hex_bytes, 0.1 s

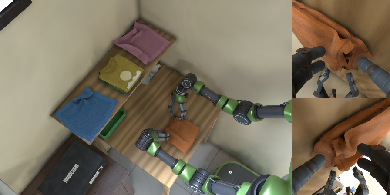R 114 1648 682, -7 66 -75, 70 -50 -50, 46, tips 0 -32 146, 12 31 147, -12 31 147. L 35 1648 572, 69 66 32, -71 50 50, 46, tips 0 32 145, 12 -31 146, -12 -31 146. Base. Camera 2493, -4 90 44, 100 4 0

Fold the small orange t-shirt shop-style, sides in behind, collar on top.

7EA8017D981E8117F3A338008008008008008008008008007FD8087CB7EC7EF81DA43800800800800800800800800800800800800
